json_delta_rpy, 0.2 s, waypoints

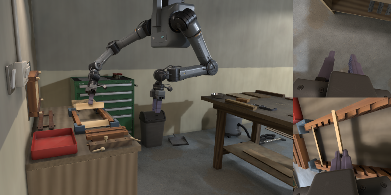R 539 -125 111, 25 49 -83, -2 -86 -51, 5. L 227 260 126, 11 3 -99, -4 -100 -4, 35. Base. Camera 819 1388 458, -42 -89 -20, -91 42 2

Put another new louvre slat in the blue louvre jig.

{"right": {"position": {"x": 3.8, "y": 54.1, "z": -3.8}, "rotation": {"roll": 7.2, "pitch": -0.2, "yaw": 0.0}, "grip": 0.00}, "left": {"position": {"x": 0.2, "y": 0.1, "z": 0.1}}, "base": {"forward": 0.0, "left": 0.1, "turn_left": 0.0}}
